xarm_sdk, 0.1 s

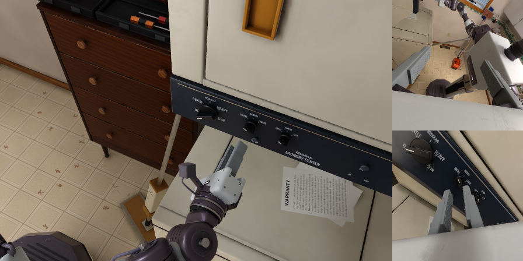R 380 -695 1286, 100 0 0, 0 -50 86, 22. L 350 84 1516, -35 -84 -41, -93 27 24, 104. Camera -42 -791 1922, 53 24 -81, 43 -90 1
right.set_servo_cartesian([379.8, -695.3, 1285.9, 90.0, -30.2, 90.2])
right.set_gripper_position(177)
left.set_servo_cartesian([349.7, 83.7, 1516.1, 150.3, -61.5, -79.5])
left.set_gripper_position(850)

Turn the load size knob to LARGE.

right.set_servo_cartesian([414.5, -701.6, 1286.3, 90.3, -30.2, 89.3])
left.set_servo_cartesian([351.4, 83.1, 1515.7, 150.3, -61.5, -79.5])
